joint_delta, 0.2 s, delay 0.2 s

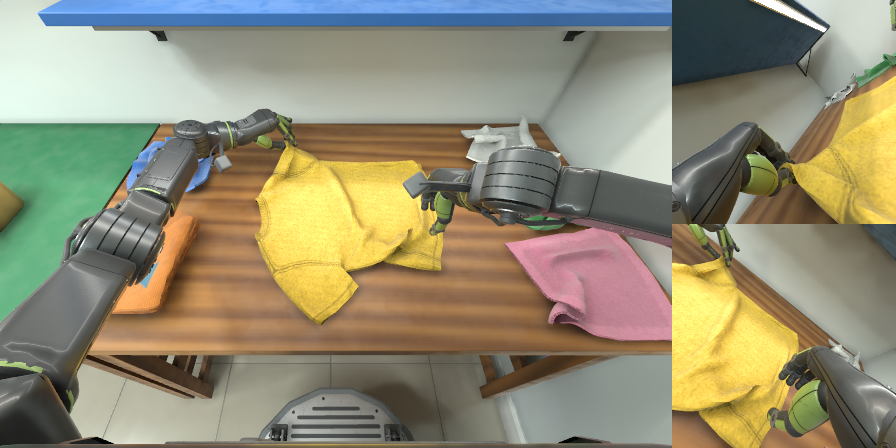R joints 80 57 -81 132 -131 83 -104, 438 -177 81, 4 3 -100, 100 0 4, 41, tips 15 19 124, 21 75 125, 4 74 125, -13 75 121, -27 77 109. L joints 62 17 -34 31 116 -58 -86, 706 114 47, 34 -57 -75, -38 64 -67, 0, tips 15 -40 125, 22 -52 126, 6 -48 124, -12 -47 122, -28 -87 110. Torso joints 306. Base. Head 0 52. Camera 99 0 488, 62 0 -78, 0 -100 0

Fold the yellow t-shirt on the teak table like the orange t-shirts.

R479492485575497561561499t500500500i500501500r500499500l500499500 L500500500499500500500500t506459475i496528486m500510494r500500500l500498499 E501500
